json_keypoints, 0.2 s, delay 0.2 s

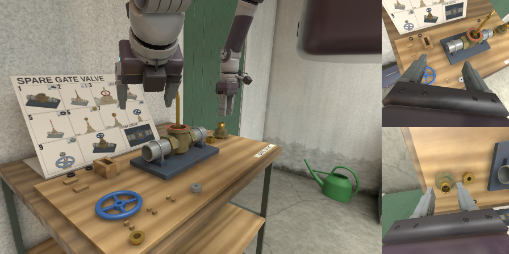R 487 -279 122, 0 5 -100, -5 100 5, 48. L 389 208 234, 60 -37 -71, -52 -85 0, 78. Base. Camera 46 492 297, 60 -75 -26, -78 -63 2
{"right": {"points": [487.0, -285.5, 242.0, 488.3, -313.0, 120.3, 484.8, -245.0, 124.0]}, "left": {"points": [317.0, 251.7, 319.1, 363.7, 165.9, 233.8, 414.6, 249.8, 233.8]}, "base": [0.0, 0.0, 0.000]}

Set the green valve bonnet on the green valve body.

{"right": {"points": [499.3, -281.2, 232.7, 506.6, -315.1, 112.9, 495.0, -248.0, 112.5]}, "left": {"points": [317.1, 251.6, 319.0, 363.8, 165.8, 233.8, 414.7, 249.7, 233.8]}}
